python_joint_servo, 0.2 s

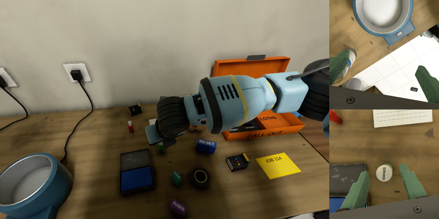R joints 121 24 -105 111 66 -70 80, 504 -47 878, 36 9 -93, 23 -97 -1, 50. L joints 144 83 -93 129 108 -107 -1, 341 379 1051, 0 0 -100, -76 -65 0, 110. Torso joints 403. Base. Head -9 43. Camera 197 -12 1313, 72 -11 -68, -15 -99 0
right.servo_j([2.105, 0.420, -1.836, 1.929, 1.154, -1.230, 1.390])
right.gripper.move(0.050)
left.servo_j([2.519, 1.453, -1.626, 2.257, 1.886, -1.859, -0.010])
left.gripper.move(0.110)
torso.move(0.403)
base.move(0.000, 0.000, 0.000)
head.move(-0.151, 0.751)

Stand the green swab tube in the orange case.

right.servo_j([2.089, 0.412, -1.864, 1.912, 1.133, -1.201, 1.396])
left.servo_j([2.511, 1.454, -1.632, 2.260, 1.879, -1.852, -0.011])
torso.move(0.405)
